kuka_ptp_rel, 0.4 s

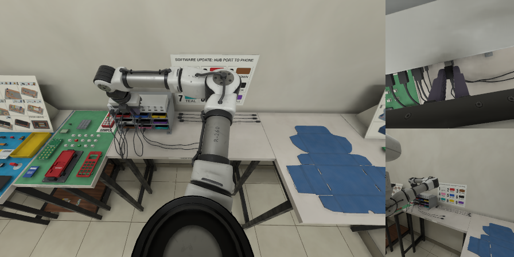R joints 19 104 -91 101 84 -85 85, 743 269 173, 34 -1 -94, -2 -100 0, 15. Torso joints 649. Base. Head 0 49. Camera 248 0 618, 66 0 -75, 0 -100 0

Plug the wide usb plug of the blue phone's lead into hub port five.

PTP_REL {A1 -0.35, A2 -0.38, A3 -0.18, A4 -1.48, A5 -0.23, A6 0.14, A7 -1.14}
GRIP(0.0)
